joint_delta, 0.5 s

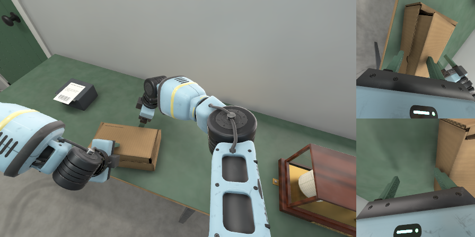R joints 92 18 -104 60 107 -57 -49, 580 -81 904, 4 34 -94, -100 9 -1, 90. L joints 110 5 -120 117 54 -72 28, 388 -14 953, 52 -5 -86, 85 -9 52, 60. Torso joints 506. Base. Camera 148 -194 1500, 59 -5 -80, 0 -100 6

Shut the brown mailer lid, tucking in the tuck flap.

R500500500501500501501501 L479507501443605566407499 B500500500
